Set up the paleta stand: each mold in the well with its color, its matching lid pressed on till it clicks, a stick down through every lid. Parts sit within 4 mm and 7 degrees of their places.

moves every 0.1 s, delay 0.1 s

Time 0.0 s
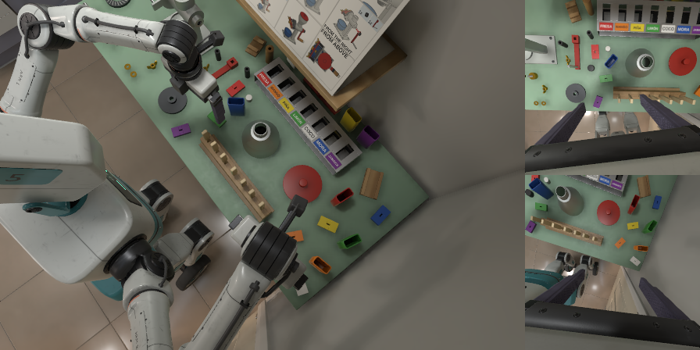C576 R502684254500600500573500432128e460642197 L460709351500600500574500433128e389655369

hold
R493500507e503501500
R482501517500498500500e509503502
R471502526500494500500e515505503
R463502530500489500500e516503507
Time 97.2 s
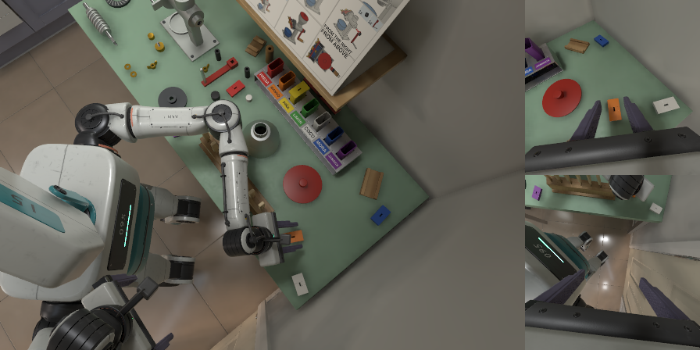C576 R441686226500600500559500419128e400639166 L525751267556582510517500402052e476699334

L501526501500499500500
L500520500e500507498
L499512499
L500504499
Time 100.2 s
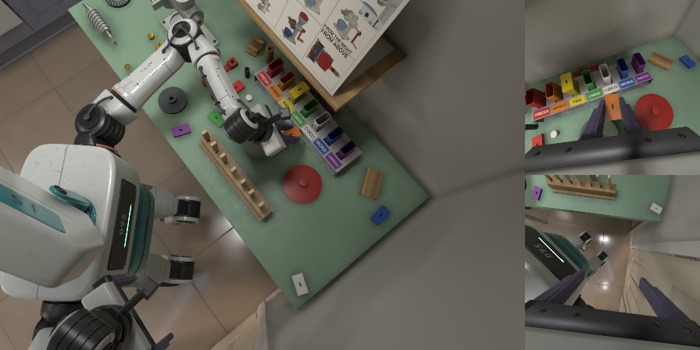C576 R441686226500600500559500419128e400639166 L522734342551583524543500410031e451694389

L498491555500493500500
L498494555500493499500e472499518
L498496554501493499500
L499498552501493499500
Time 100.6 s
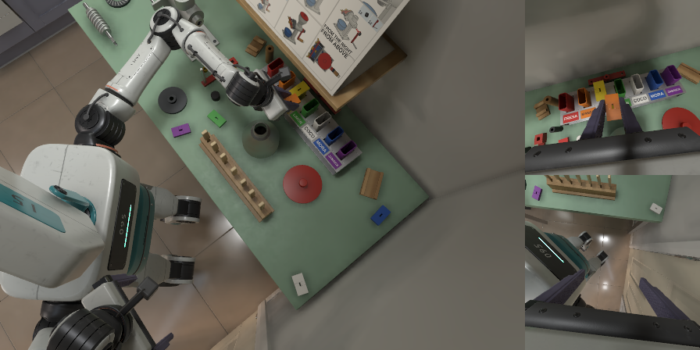C576 R441686226500600500559500419128e400639166 L522730369548583530553500415031e436695400

L499501548501493500500
L499504536501495500500
L499505523501497499500
L500504511
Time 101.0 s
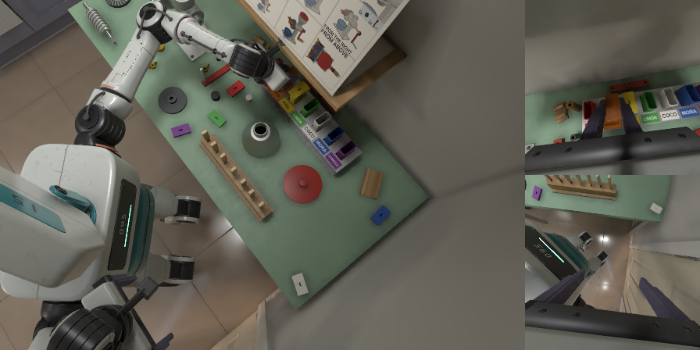C576 R441686226500600500559500419128e400639166 L521731386546582534559500420031e431696403

L500501503500499500500
hold
hold
hold
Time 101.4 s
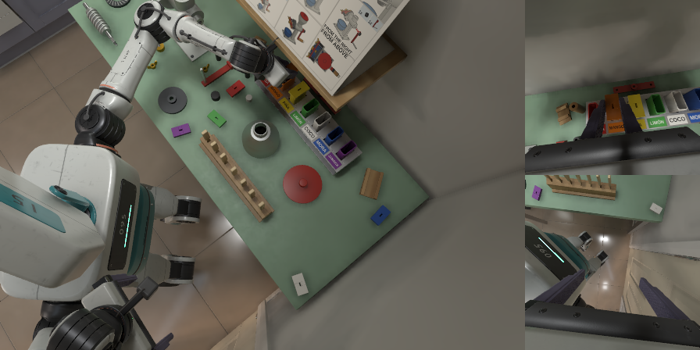C576 R441686226500600500559500419128e400639166 L521732389545582535561500421031e429697403

hold
L500504500
L501509500
L500513500
L500514500
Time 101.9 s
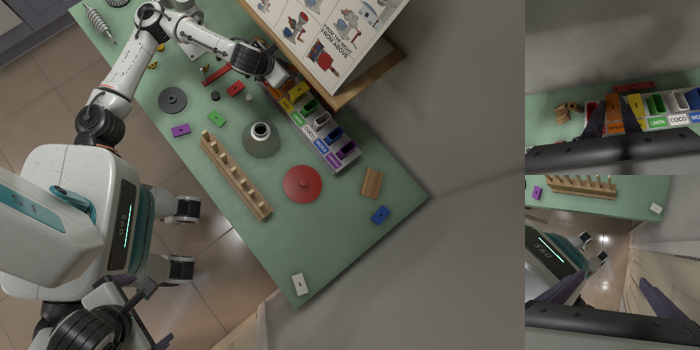C576 R441686226500600500559500419128e400639167 L521735388545582535561500421031e429697404

L500511500
L500508500
L500506500
L500504500
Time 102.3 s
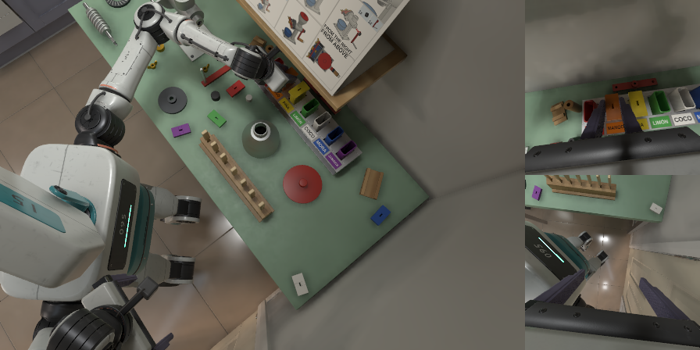C576 R441686226500600500559500419128e400639166 L522739388545582535561500421031e429698404

L500502500
hold
hold
L499504501
L499507500499500501500
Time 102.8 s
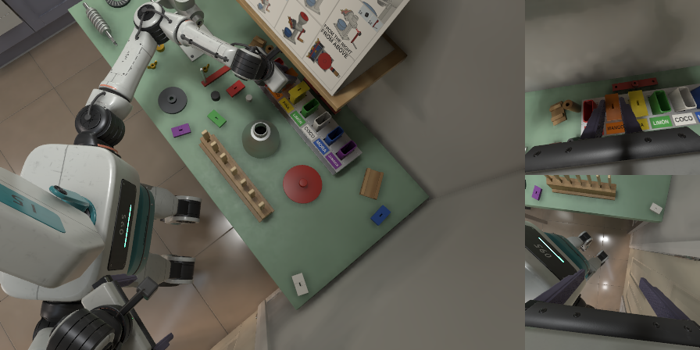C576 R441686226500600500559500419128e400639166 L522739388546582535561500421031e428699404

L500509500499500502500
L500512500499500503500
L500513500
L499514500
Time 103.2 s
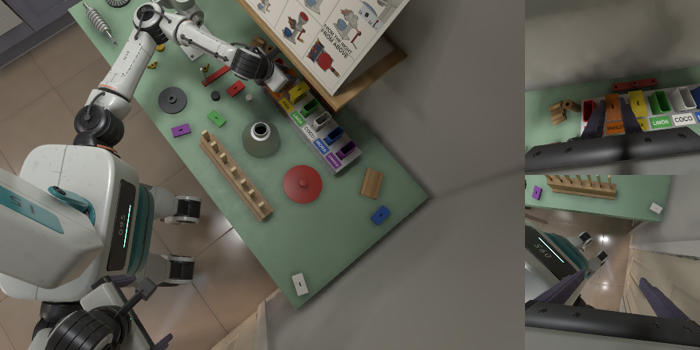C576 R441686226500600500559500419128e400639166 L522739388546582535561499421031e428699404

L499515501
hold
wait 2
L499516500498500504500
hold
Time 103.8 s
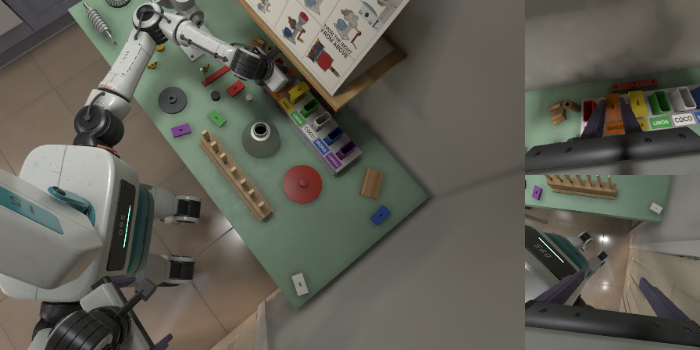C576 R441686226500600500559500419128e400639166 L522739388546582535561499421031e428699404

L499517501
L499518501
hold
L499519501
hold
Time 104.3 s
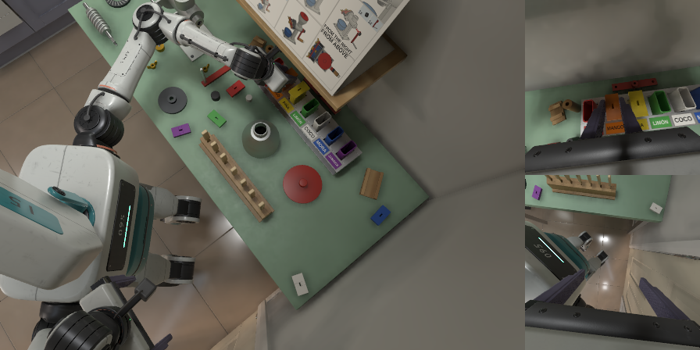C576 R440686226500600500559500419128e400639166 L522740389546582534561499421031e428699404

hold
L499510500500500502500
L500503500501500501515
L500501500
hold
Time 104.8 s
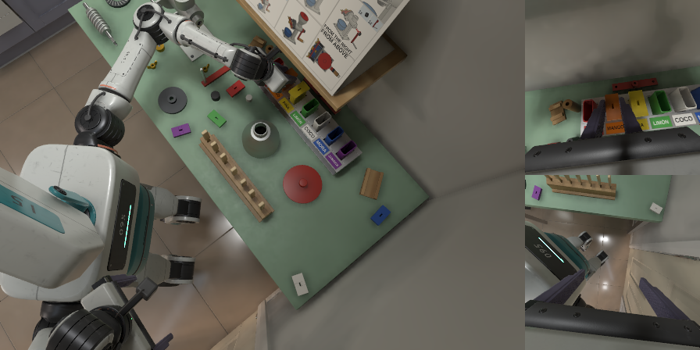C576 R441686226500600500559500419128e400639166 L522740388546582535561499421031e428699404

hold
hold
hold
L500498500
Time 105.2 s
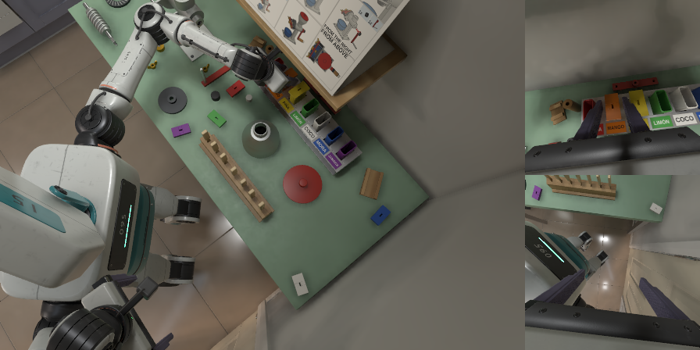C576 R441686226500600500559500419128e400639167 L521740389545582535561500421046e429699404

L500489500
L498482499500502499500
L489485494500509499500
L478492489500516500500
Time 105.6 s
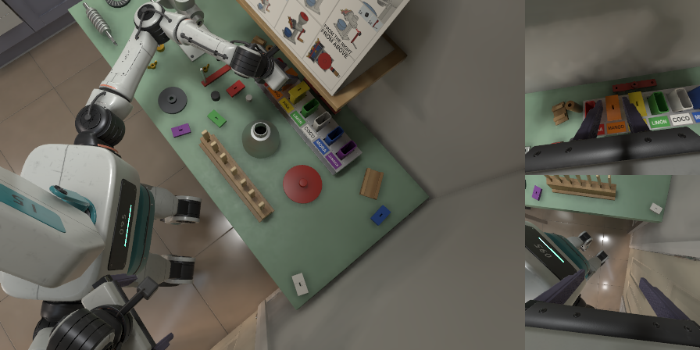C576 R441686226500600500559500419128e400639167 L521736388546582535560500420046e428698404

L468501484500524500500
L461508480500530501506
L457513478500532501500
L456515478500532500500
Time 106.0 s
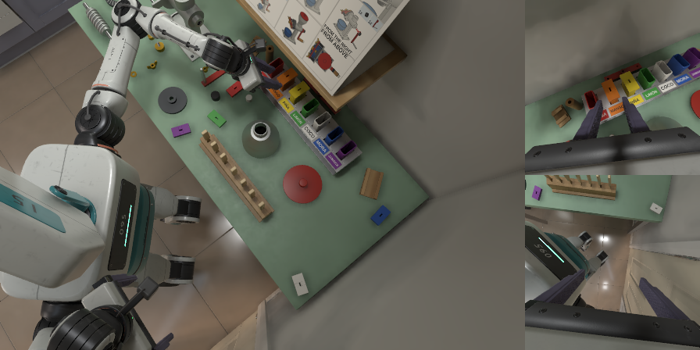C576 R441686226500600500559500419128e400639166 L508735382555582518530500405046e410700409

Re500499500 L455516477500533500500e438510497
L454516477500533501500e443512492
L454516477499533501500e450511488
L454516478499532501500e456511486
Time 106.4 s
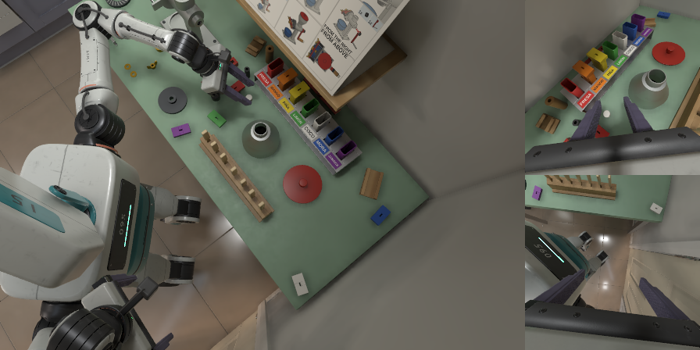C576 R441686226500600500559500419128e400639166 L486743371556582487476501403052e377704407

L456514480500531501500e463511487
L459514482500528501500e473509488
L470513487500521501500
L481512492500514500500
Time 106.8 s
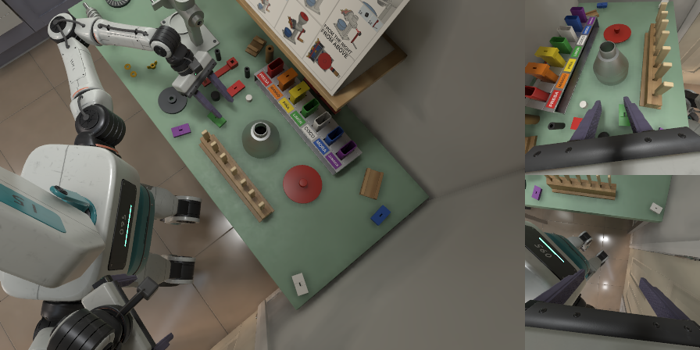C576 R441686226500600500559500419128e400640167 L469748364546582466440500420052e366708403

L491508496
L497503499500502501500
L500500500
hold
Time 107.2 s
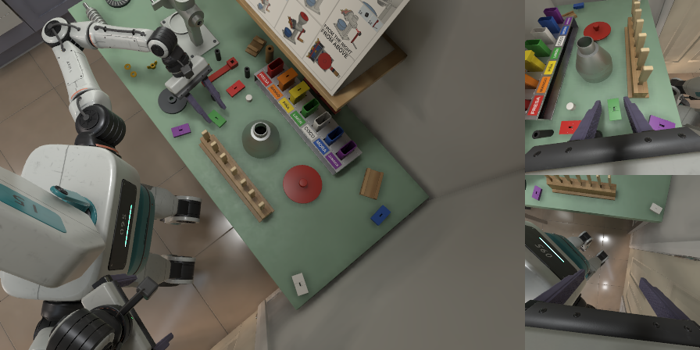C576 R441686226500600500559500419128e400640167 L464751361542582460430500428052e363709401

L500502500
L500513500500499500500
L500524499
L500526500500499500500
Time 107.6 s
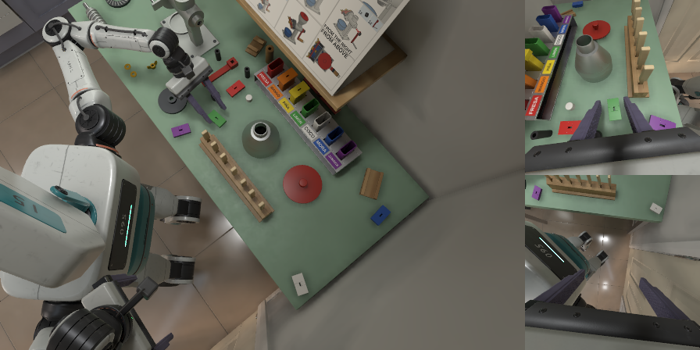C576 R441686226500600500559500419128e400640167 L464753361541582460431500428052e363708401

L500521500e498503498
L500512500e499503499
L500504500500500500470
hold
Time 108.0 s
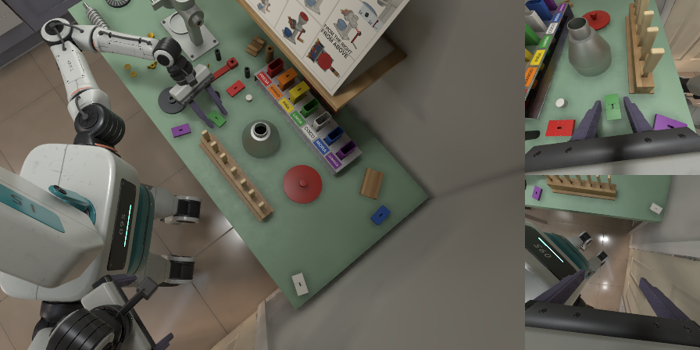C576 R441686226500600500559500419128e400639166 L464762361542582460431500427052e362709400

hold
L500500500
hold
hold
